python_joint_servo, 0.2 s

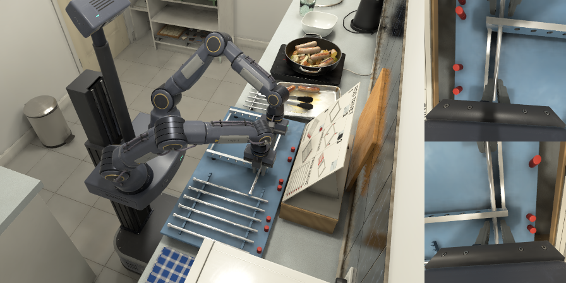R joints -21 52 10 67 -24 70 -52, 548 16 101, 0 7 -100, 100 -1 0, 24. L joints 5 39 14 79 -19 65 -76, 549 168 98, 0 -21 -98, -100 1 0, 9. Torso joints 541. Base. Camera 744 -814 1164, -29 62 -73, 92 38 -5
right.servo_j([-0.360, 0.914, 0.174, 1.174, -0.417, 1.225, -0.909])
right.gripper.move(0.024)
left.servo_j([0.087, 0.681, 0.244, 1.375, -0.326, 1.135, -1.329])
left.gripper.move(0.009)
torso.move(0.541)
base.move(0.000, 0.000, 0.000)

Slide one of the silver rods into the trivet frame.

right.servo_j([-0.369, 0.860, 0.166, 1.187, -0.400, 1.259, -0.858])
left.servo_j([0.163, 0.662, 0.243, 1.360, -0.317, 1.156, -1.414])
left.gripper.move(0.000)
